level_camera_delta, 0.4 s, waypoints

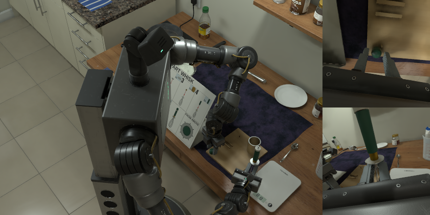R 337 1412 963, 47 2 88, 88 1 -47, 13. L 182 1529 1126, 0 100 0, 53 0 -85, 35. Base. Camera 1570, -3 74 67, 100 4 0

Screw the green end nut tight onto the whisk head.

R500500500500500500487 L500511500500500500500 B500500500
